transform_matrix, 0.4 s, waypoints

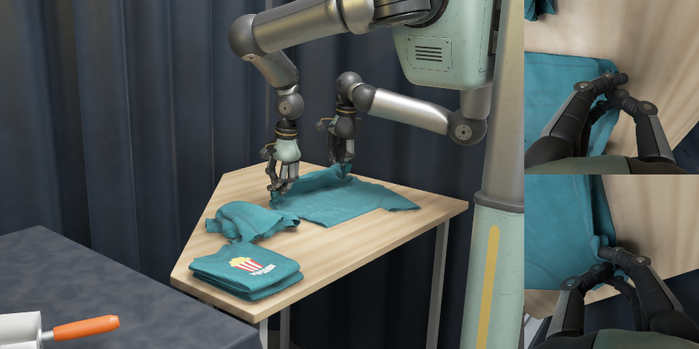R 487 -225 832, 8 0 -100, 95 -31 8, 0, tips 0 -6 142, 23 -9 143, 0 10 149, -23 -10 140. L 522 20 805, 13 0 -99, 99 -3 13, 0, tips 0 0 142, 23 13 140, 0 -14 149, -23 5 143. Base. Camera -560 1345 1353, 63 -73 -29, -76 -66 1
right matrix: 0.305 0.949 0.082 0.487 0.952 -0.306 0.000 -0.225 0.025 0.078 -0.997 0.832; gripper: 0.000; thumb: 0.000 -0.006 0.142; index: 0.023 -0.009 0.143; middle: 0.000 0.010 0.149; ring: -0.023 -0.010 0.140
left matrix: 0.033 0.991 0.130 0.522 0.999 -0.034 0.004 0.020 0.009 0.130 -0.992 0.805; gripper: 0.000; thumb: 0.000 0.000 0.142; index: 0.023 0.013 0.140; middle: 0.000 -0.014 0.149; ring: -0.023 0.005 0.143
base: 0.000 0.000 0.000

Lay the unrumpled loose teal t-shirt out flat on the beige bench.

right matrix: 0.117 0.992 0.057 0.539 0.993 -0.117 0.008 -0.226 0.014 0.055 -0.998 0.831; thumb: 0.000 0.013 0.130; index: 0.023 -0.015 0.139; middle: 0.000 -0.012 0.139; ring: -0.023 -0.010 0.139
left matrix: 0.032 0.995 0.092 0.548 0.999 -0.033 0.008 0.020 0.011 0.092 -0.996 0.803; thumb: 0.000 -0.018 0.129; index: 0.023 0.012 0.140; middle: 0.000 0.009 0.139; ring: -0.023 0.010 0.139
